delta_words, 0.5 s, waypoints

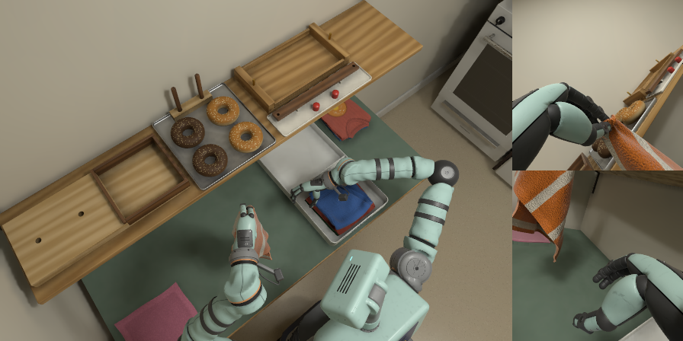R 156 1266 508, -26 88 -39, -96 -18 24, 49, tips 13 8 104, 18 70 105, 3 71 105. L -27 901 331, -4 71 70, 4 70 -71, 0, tips 15 -36 103, 18 -49 106, 4 -46 103. Base. Camera 1473, -1 89 45, 100 1 0

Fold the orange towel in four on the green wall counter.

R right 0 open 1t500500500i500500500m500500500 L right 0t500488495i499512495m500503499 B500500500
